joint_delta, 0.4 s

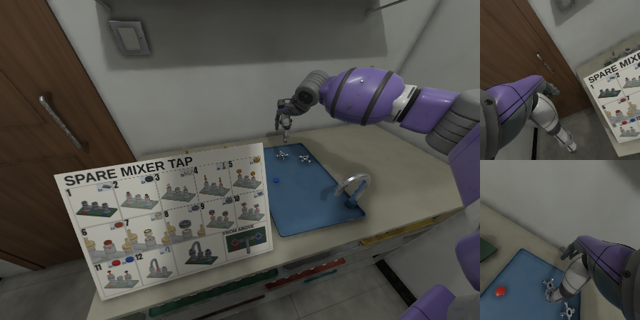R joints 118 68 -95 89 67 -59 43, 590 -404 154, 0 0 -100, 97 -25 0, 51, tips 15 2 124, 15 92 126, 6 44 74, -10 40 66. L joints 101 79 -39 131 84 -96 47, 401 291 319, 0 0 -100, -100 0 0, 96, tips 15 12 123, 21 -106 124, 4 -106 125, -13 -107 122. Torso joints 443. Base. Head -24 41. Camera 159 -35 485, 69 -31 -66, -41 -91 0

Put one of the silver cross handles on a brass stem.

R437502515402672622172477t501516482i501482482m500500500r500500500
